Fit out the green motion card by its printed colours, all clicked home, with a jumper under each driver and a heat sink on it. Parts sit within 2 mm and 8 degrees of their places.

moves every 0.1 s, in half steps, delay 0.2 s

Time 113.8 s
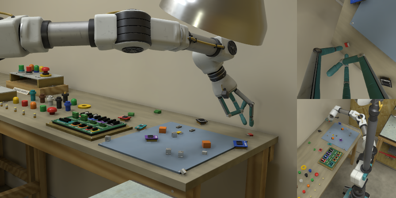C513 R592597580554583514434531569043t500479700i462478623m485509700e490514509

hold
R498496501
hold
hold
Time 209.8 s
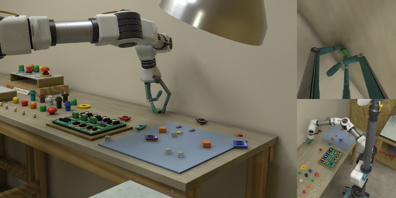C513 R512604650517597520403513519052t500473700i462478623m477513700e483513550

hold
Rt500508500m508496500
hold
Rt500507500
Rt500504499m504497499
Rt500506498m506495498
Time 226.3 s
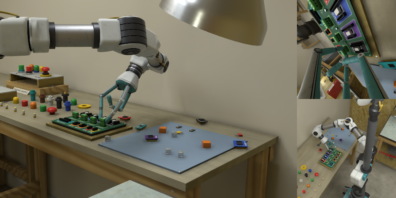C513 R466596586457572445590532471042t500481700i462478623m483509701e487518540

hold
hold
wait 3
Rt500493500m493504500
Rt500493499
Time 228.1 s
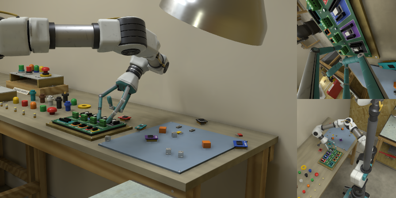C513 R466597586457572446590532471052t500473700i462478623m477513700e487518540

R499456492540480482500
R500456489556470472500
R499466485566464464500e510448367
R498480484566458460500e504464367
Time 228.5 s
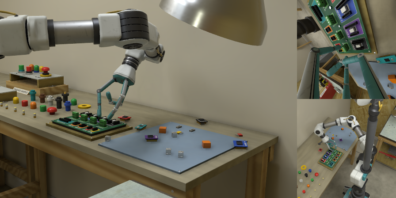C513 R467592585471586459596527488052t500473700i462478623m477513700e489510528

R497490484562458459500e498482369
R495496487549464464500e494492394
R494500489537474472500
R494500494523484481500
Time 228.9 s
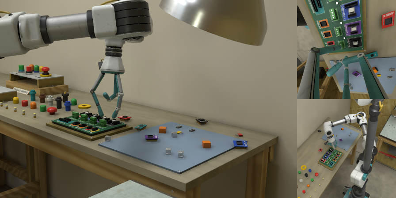C513 R470590585501600491598500518052t500473700i462478623m477513700e489505506

R495500498513492489500
R497500499505496496500
R497502499
R497506499
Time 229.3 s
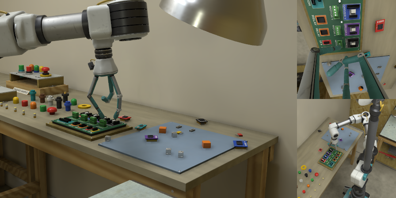C513 R470591585510599503596489525052t500473700i462478623m477513700e488505499

R498510501
R498512501
R498514501
R498516501t500498501
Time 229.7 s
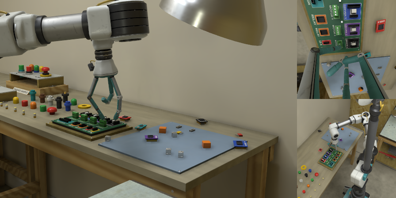C513 R470592585510599503596490525051t500474699i462478623m477513700e488506499

R500518500t500496502
Rt500493504
Rt500491505
Rt500489505
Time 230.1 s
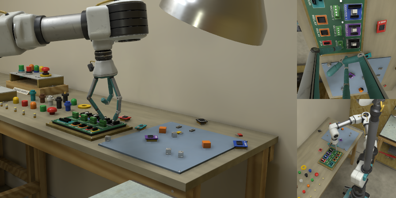C513 R469592585509600503596491525051t500476699i462478623m477513700e488506499

R501518502t500487504
Rt500485503
Rt500484502
R498520501t500484502
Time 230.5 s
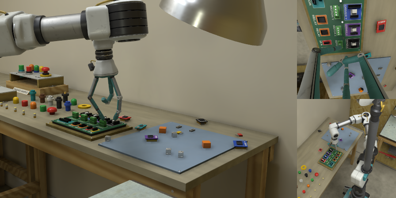C513 R470592585509600503596491525052t500474700i462478623m477513700e488506499

Rt500489501
R496516499
R496512499t500490502
R496504499t500493502
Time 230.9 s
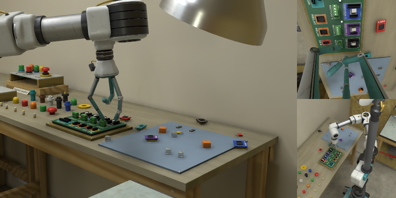C513 R470592585509600503596491525052t500473699i462478623m477513700e488506499

R496498499
R497494499503504497500
R501490497503512497500
R511484494510528499500
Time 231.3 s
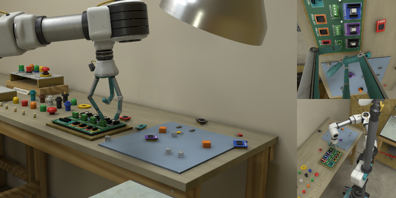C513 R470592585509600503596490525054t500470700i462478623m477513700e488506499

R521480493517548500500t500498501
R533476491525568504500t500499500
R540478488529582509500
R546484486532590512500
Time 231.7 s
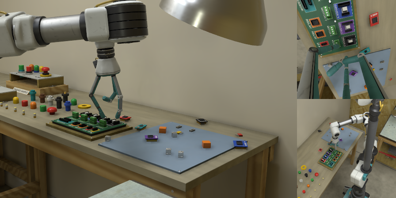C513 R474589584510599509599490499057t500465701i462478623m477513700e487507492

R548492485533592516500e474524416
R548500485534592518500e471524419
R548506487533592522500e470524421
R548510487534590524500
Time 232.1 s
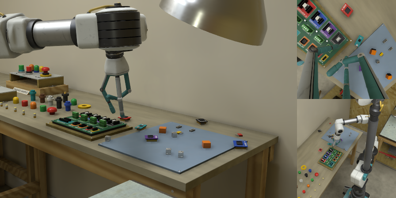C513 R483587583511597523583504445057t500465701i462478623m477513700e482511478

R548514485533590528500
R548514485535588532500
R548514487534588537500
R548516487535586539500
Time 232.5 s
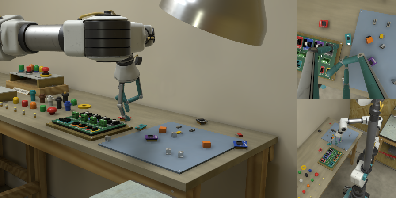C513 R492589581511592537539530413057t500465701i462478623m477513700e477516466

R547516488534584541500
R546516486535582545500
R548514487534580547500
R548514487535578551500
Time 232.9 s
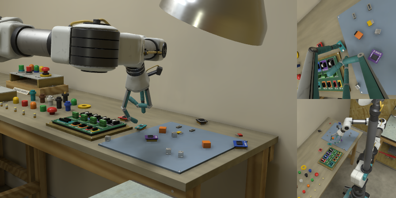C513 R501592580511586550481552416057t500465701i462478623m477513700e471520457

R547514488534576554500
R546516486532572554500
R543514489531564551500
R535510492526552544500
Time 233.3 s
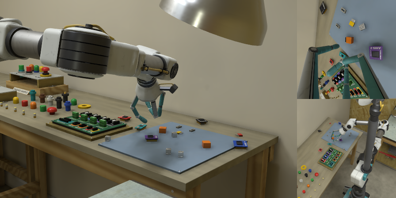C513 R510595578511577562431551449057t500465701i462478623m477513700e467522452

R525508493520538533500
R513502495512524521500
R506500498507512513500
hold
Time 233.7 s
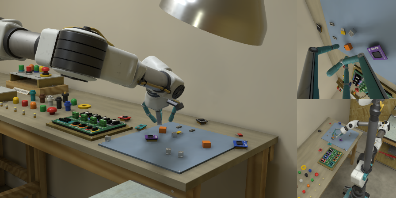C513 R516596577512571569410537477057t500465701i462478623m477513700e466522450

R496498501501502502500
hold
hold
hold
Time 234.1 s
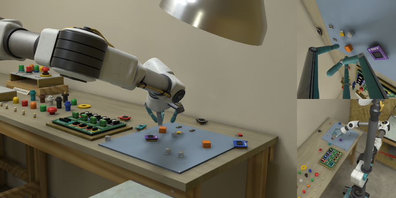C513 R516596577511571570409535479057t500465701i462478623m477513700e466522450

hold
hold
R496496501
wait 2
R496496501t500504500
Rt500507499
Rt500507499
hold
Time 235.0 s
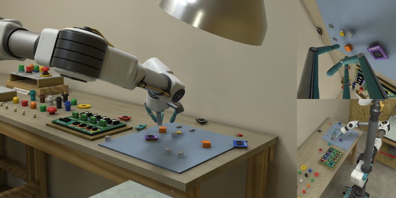C513 R516596577512571570409535479055t500469700i462478623m477513700e466522450

hold
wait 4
R496500499500498500500
R497506499
R497518499
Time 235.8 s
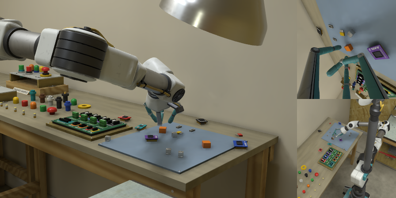C513 R516596577511571570409535479052t500473700i462478623m477513700e466522451

R497528499499498498500
R496530499
R496524501
R496514501
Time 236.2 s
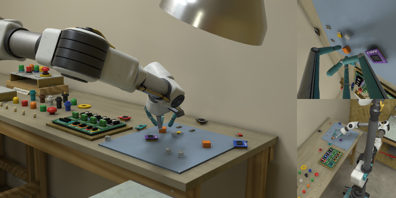C513 R516601577511571570409535478052t500473700i462478623m477513700e467523451

R498506501
R497502499
hold
hold
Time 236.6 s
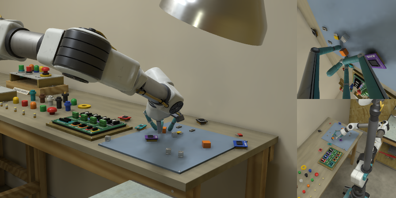C513 R516604577511571570409536478052t500473700i462478623m477513700e467523452

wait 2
R496494499
R497494497
hold
R497496497
hold
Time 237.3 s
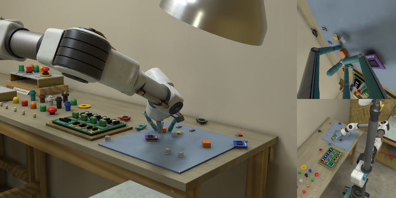C513 R516604576511571570409536478052t500473700i462478623m477513700e467523452

hold
hold
Rt500508500m508496500
hold
Rt500507500
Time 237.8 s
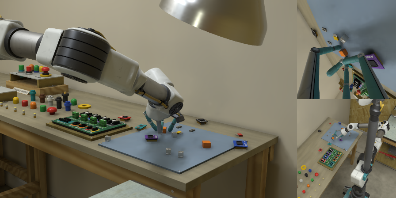C513 R516604576511571570409536478049t500476700i462478623m479512700e467523452

Rm503498500
Rt500505499m504497499
Rt500506498m505495498
Rt500507498m506494497
Rt500507498m508493496
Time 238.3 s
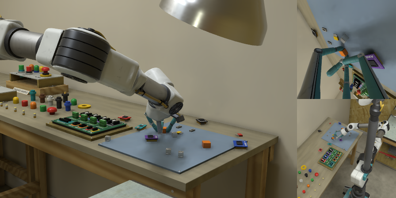C513 R516604576511571570409536478042t500482700i462478623m483510700e467523452

Rt500507499m508492497
Rm509490497
hold
hold
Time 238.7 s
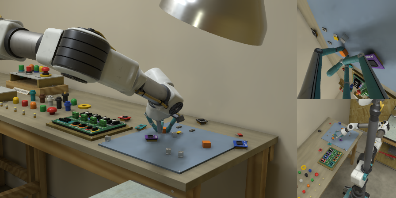C513 R516604576511571570409536478041t500482700i462478623m484510700e467523452

R496494501
R496490501
R496482501
R496474499
R496472499
R496474499
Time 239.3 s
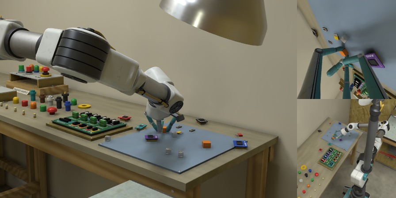C513 R516602576511571570409536478041t500482700i462478623m485510700e466522451

R496480501
R496486501
hold
hold
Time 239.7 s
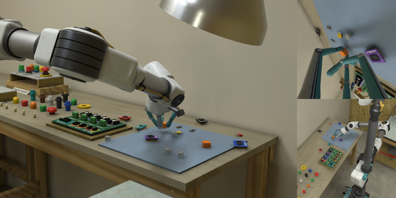C513 R516598576511571570409536478041t500482700i462478623m485510700e466522450

hold
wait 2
R490494501497498499500
R480492503494496494500
R454482508481492481500
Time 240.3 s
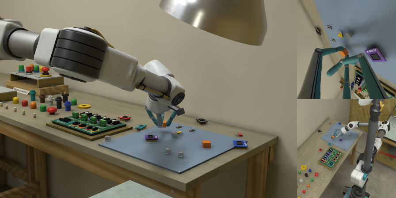C513 R516598576511571569409536477041t500482700i462478623m485510700e466522450

R430476512466490470500
R402466518449484459500
R387460521436480451500
R376454523425474450500
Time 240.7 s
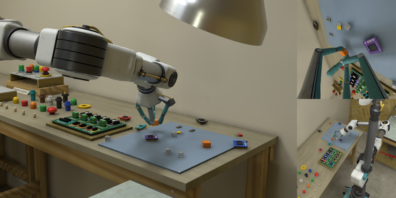C513 R505595577518580557417544464041t500482700i462478623m485510700e467521452

R375452523419472452500e601456677
R376456523418472459500e598452722
R380460519418472465500e577444748
R378464520417472474500
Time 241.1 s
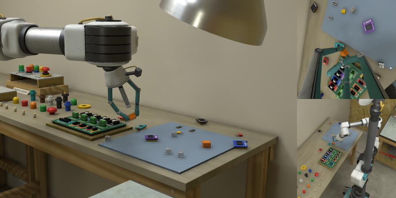C513 R485589579536591522439541432041t500482700i462478623m485510700e483515479

R378468520415472481500
R378476522413474488500e480460766
R380484521414476492500e445448751
R392496517422480496500e426452715
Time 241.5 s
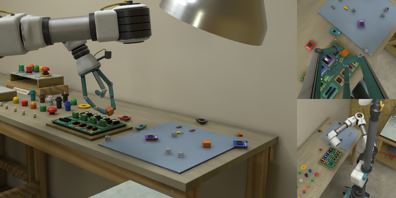C513 R465583581548586483456507410041t500482700i462478623m485510700e488506528

R411514512436486499500e423466667
R437534507455490503500e437488616
R463546504472496504500e456494573
R481546500486498503500e469496545
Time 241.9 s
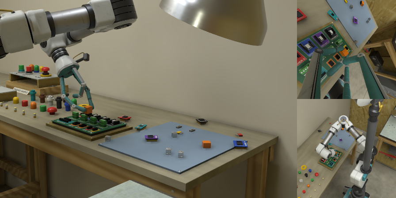C513 R448584582552572455465469411041t500482700i462478623m485510700e475500562

R491534499e481490524
R496518499e491492510
Re496490501
R498500501
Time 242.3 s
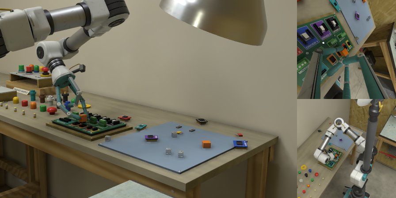C513 R446591582552570450466463413041t500482700i462478623m485510700e470498569

hold
hold
hold
hold
hold
